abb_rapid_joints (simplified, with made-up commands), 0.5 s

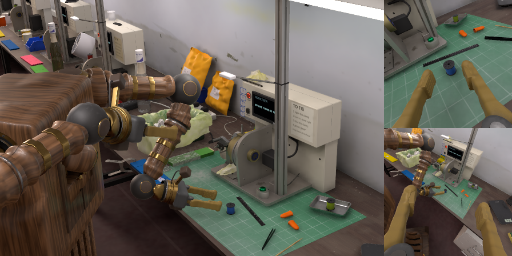R joints 131 64 74 140 121 25 1, 330 -55 433, 23 88 -41, 95 -29 -9, 100. L joints 84 35 26 128 -7 108 152, 395 301 50, 87 33 -35, 36 -93 0, 47. Torso joints 325. Camera 636 -1054 881, -19 90 -40, 98 19 -6
T_ROB_R: MoveAbsJ [131.1,64.2,74.4,139.6,121.3,25.2,0.8], v10, fine, tool0;
T_ROB_R: g_MoveTo 100.0;
T_ROB_L: MoveAbsJ [84.5,34.9,25.8,127.9,-6.7,108.0,151.5], v10, fine, tool0;
T_ROB_L: g_MoveTo 47.3;
Set_torso [324.6];

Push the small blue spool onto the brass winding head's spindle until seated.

T_ROB_L: MoveAbsJ [85.1,35.4,26.6,119.0,-6.2,98.4,151.6], v100, fine, tool0;
T_ROB_L: g_MoveTo 39.5;
